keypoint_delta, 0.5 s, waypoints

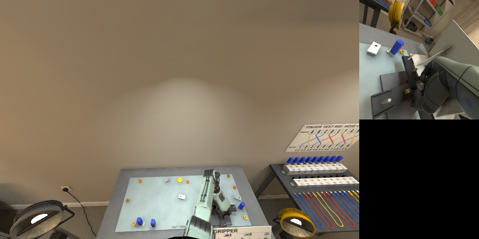R 261 985 334, -10 99 -9, 66 0 -75, 16, tips 23 32 129, 24 81 130, 8 53 88, -14 50 79. Base. Camera 1069, 0 60 80, 100 0 0

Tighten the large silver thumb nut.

R500500500497500504503500497t500498500i499502500m500500502r500500501 B500500500
